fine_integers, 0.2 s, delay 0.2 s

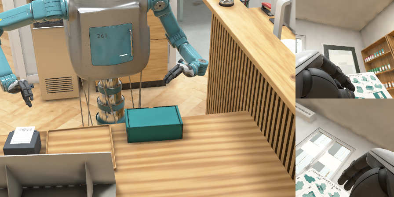R 396 -396 974, 86 27 -42, 40 13 91, 26, tips 15 26 125, 21 67 126, 4 68 125. L 334 204 941, 26 -88 -39, -57 19 -80, 0, tips 15 -43 124, 21 -53 125, 4 -51 125. Base. Camera 2007 -338 1913, -83 22 -52, 27 96 -1
39560,-39636,97364,13113,17890,11399,2610,1484,2621,12451,2104,6713,12555,409,6750,12545,33396,20394,94142,9872,-23178,16488,0,1460,-4348,12408,2147,-5322,12549,375,-5064,12508,0,0,0

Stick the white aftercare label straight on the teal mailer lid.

38298,-41433,90446,11671,19349,12351,2605,1475,2604,12452,2102,6731,12559,413,6694,12563,33424,20366,94156,9874,-23178,16484,0,1532,-4730,12289,2106,-5007,12467,381,-5004,12482,4,0,0
